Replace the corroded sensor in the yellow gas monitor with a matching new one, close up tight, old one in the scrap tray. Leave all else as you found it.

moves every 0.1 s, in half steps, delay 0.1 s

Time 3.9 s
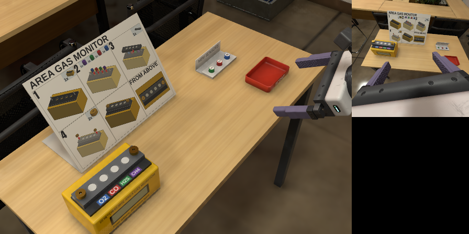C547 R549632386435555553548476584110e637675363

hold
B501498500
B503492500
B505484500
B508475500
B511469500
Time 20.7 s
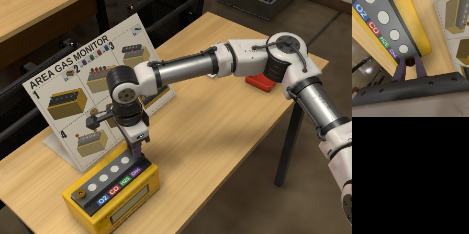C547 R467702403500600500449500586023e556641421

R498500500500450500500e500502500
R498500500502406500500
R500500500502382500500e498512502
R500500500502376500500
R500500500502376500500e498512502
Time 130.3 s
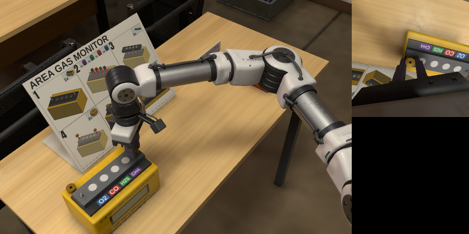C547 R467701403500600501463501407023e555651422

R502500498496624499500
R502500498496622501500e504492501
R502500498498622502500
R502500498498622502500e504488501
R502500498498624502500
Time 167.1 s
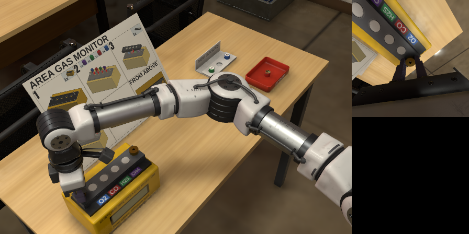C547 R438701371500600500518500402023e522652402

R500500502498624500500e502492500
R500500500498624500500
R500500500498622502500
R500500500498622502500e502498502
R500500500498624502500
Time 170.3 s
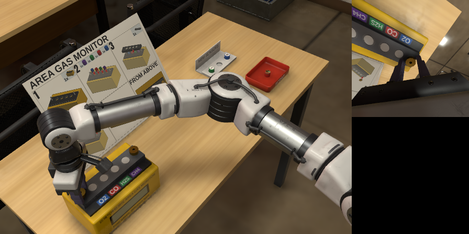C547 R438702372500600500507500400031e523652402

R500500500502376500500
R500500500502378500500
R500500500502378500500e500502500
R500500500502378500500
R500498500502376500500e500500500
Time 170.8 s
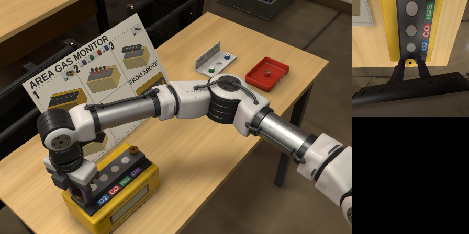C547 R438702371500600500588500452031e522653402

R500500500500376500500
R500500500500378500500e500500500
R500502500502378500500
R500500500502378500500e502498500
R500500498500376500500
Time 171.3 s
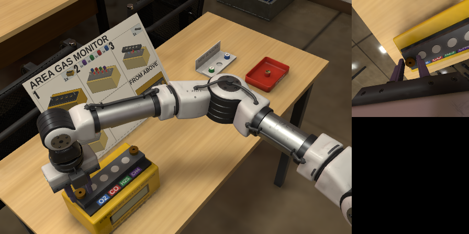C547 R438702372500600500575500566031e522653402

R500500500500376500500e500500500
R500500500502386500481
R500500500502428502500
R500500500500470500500
hold
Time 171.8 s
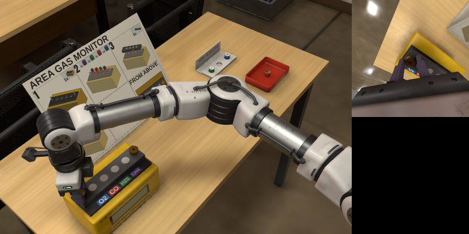C547 R438701371500600500488500599031e522654402

R500500500500500500500
hold
R500500502500510500500
R500500502500550500500e500496500
R500500502500594500500
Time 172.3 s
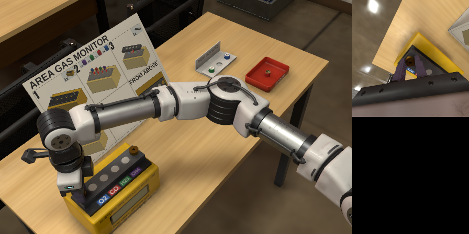C547 R438702371500600500488500599023e522654402

R500500502498618500500e498498500
R500500502498624500500
R500500502498626500500e500492500
R500500502498626500500
R500500502498624500500
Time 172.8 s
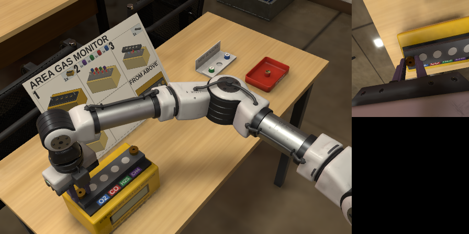C547 R438702371501600500575500566023e522653402

R500500502498624500500e504500503
R500500502498624500500
R500500502500624500500e502492500
R500500502500624500500
R500500502498626500500e500494500
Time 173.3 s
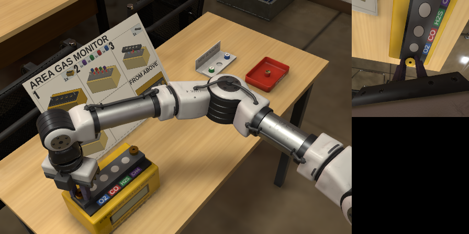C547 R438702371500600500593500463023e522653402

R500500502498626500500
R502500502498624500500e504496503
R502500502498624500500
R502500502498624500500e500492500
R500500500498624500500
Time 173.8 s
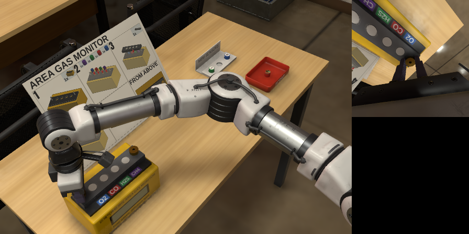C547 R438702371500600500507500400023e522652402

R500500500498622500500
R500500500496622499500e500496500
R500500500496622501500
R500500500498624502500e504492503
R500500500498624502500
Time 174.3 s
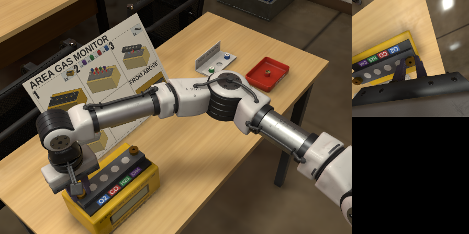C547 R438702371501600500414501449023e522651401

R500500500498622502500e502496502
R500500500498622502500
R500500500498624500500e502492500
R500500500498616500515
R500500500500574500508
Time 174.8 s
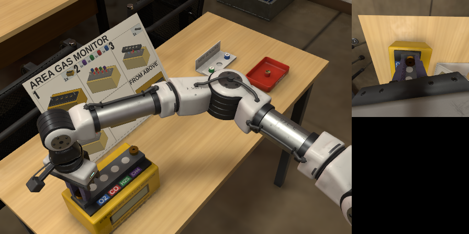C547 R438702371500600500416500554023e523649402

R500500500500528500500
hold
hold
hold
hold
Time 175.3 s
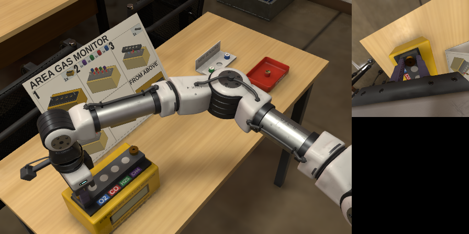C547 R438702371500600500438500578031e523649402

hold
R500500500500452500500e500498500
R500500500500402500500
R500500500502378500500e498504500
R500500500502378500500
R500500500502378500500e500502500
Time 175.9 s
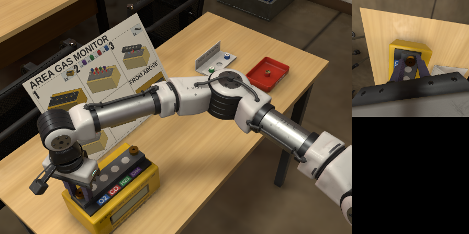C547 R438702371500600500406500534031e523650402

R500500500500376500500
R500500500500376500500e500502500
R500500500502378500500
R500500500502378500500
R500500500502378500500e500502500
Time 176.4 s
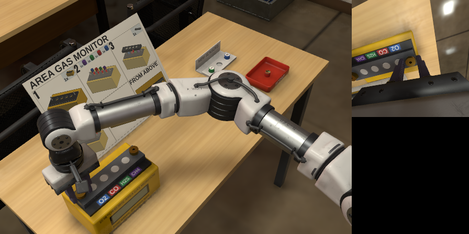C547 R438702371500600500435500424031e523651402

R500500500502376500500
R500500500502376500500
R500502500500378500500e498504500
R498500502502378500500
R500498502502378500500e502496500
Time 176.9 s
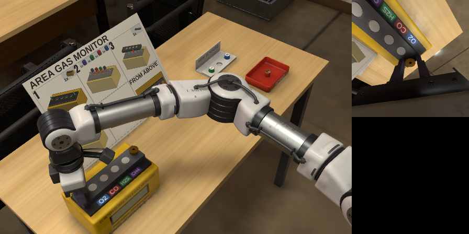C547 R438702371500600500539500408031e523652402

R500500498502376500500
R500500500502376500500
R500500500502376500500e500502500
R500500500502378500500
R500500500502378500500e500500500
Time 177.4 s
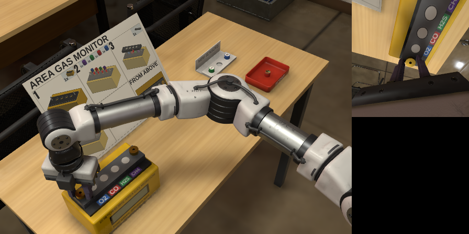C547 R438702372500600500600500495031e522653402

R500502500500378500500
R500500500500378500500e500500500
R500500500502378500500
R500500500502376500500e502498500
R500500498502376500500
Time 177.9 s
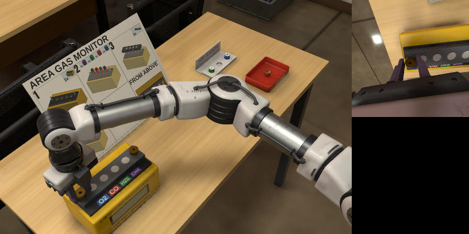C547 R438702372500600500550500587031e522653402

R500500500502386500481
R500500500500426500500
hold
hold
hold
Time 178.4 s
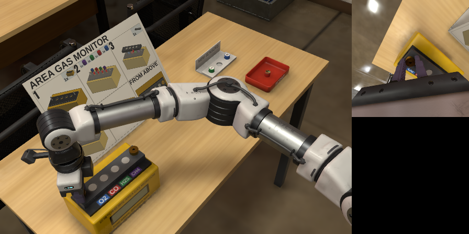C547 R438702371500600500486500599024e522654402

R500500502500500500500
R500500502500508500500e500494500
R500500502500550500500e500492500
R500500502500594500500
R500500502500618500500e500498500
R500500502498624500500
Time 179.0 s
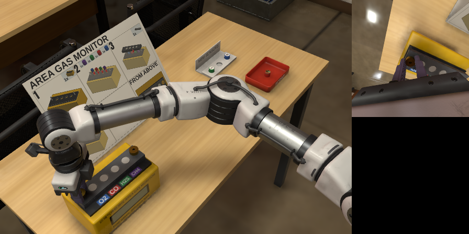C547 R438702371500600500509500600023e522654402

R500500502498626500500e500494500
R500500502498626500500
R500500502498626500500e500496500
R500500502498626500500
R500500502498626500500e504498503
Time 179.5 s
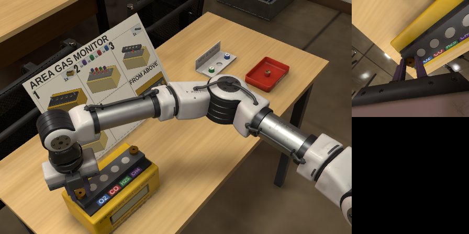C547 R438702371500600500593500538023e522653402

R500500502500626500500
R500500502500624500500e502492500
R500500502498624500500
R500500502498626500500e500496500
R500500502498626500500
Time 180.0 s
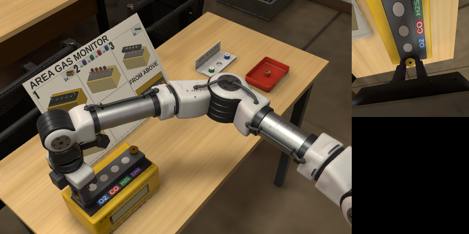C547 R438702371500600500567500426023e522652402

R500500502498624500500e500494500
R500500502498624500500
R500500502498626500500e502492500
R500500500498626500500
R500500500498626502500
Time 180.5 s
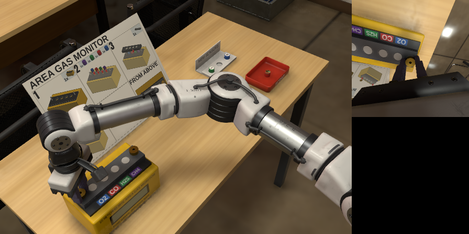C547 R438702371500600501463501407023e522651401

R500500500498624502500e504496503
R500500502498624502500
R500500502498624502500e504494503
R500500502498624502500
R500500500498616502500e504492503
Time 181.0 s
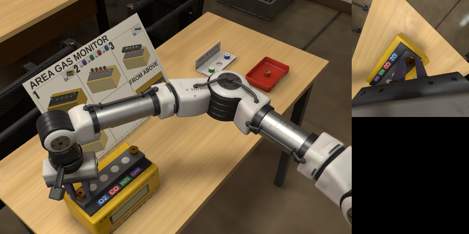C547 R438702371501600500400501493023e522650401

R500500500498574502500
R500500500500530500500
hold
hold
R500500500500502500515
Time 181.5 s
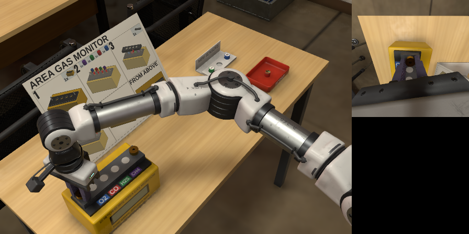C547 R438702371500600500411500546023e523649402

hold
hold
hold
hold
hold
R500496500
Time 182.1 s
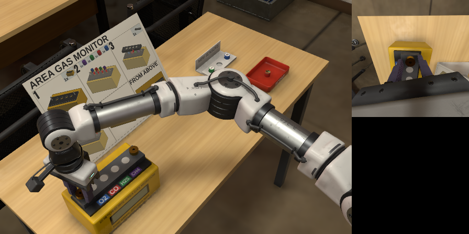C547 R438702371500600500411500546038e523649402

R500484500
R500468500500498502540
R507442497502484510540
R517422496509466524540
R531414495519442537540e575458552
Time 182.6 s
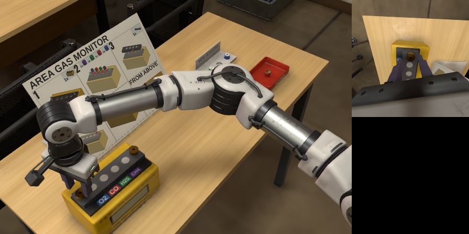C547 R439693371495600501408495540039e524647402

R542420492529424549535e596460561
R544426489539420550500e602466558
R542432488544426545500e592478546
R532448491537446534500e568482529
R521468495525466520500
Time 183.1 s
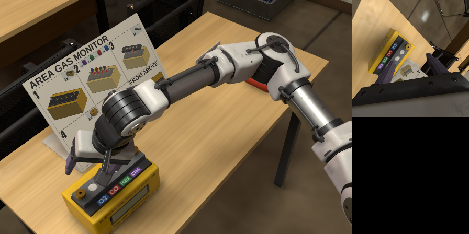C547 R448675369455588511412458477080e546637416

R509484497513484508500
R502496498504494503500
hold
hold
hold
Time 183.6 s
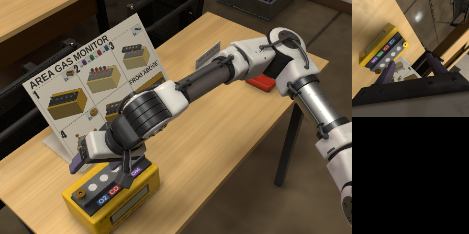C547 R451671368444582513422453458080e552636418

hold
hold
hold
hold
hold
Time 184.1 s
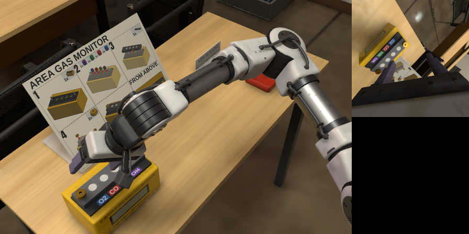C547 R451671369444582513422453459080e552636418

hold
hold
hold
hold
hold
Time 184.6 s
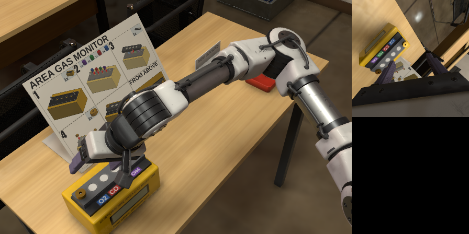C547 R451671369444582513422453459080e552636418

done
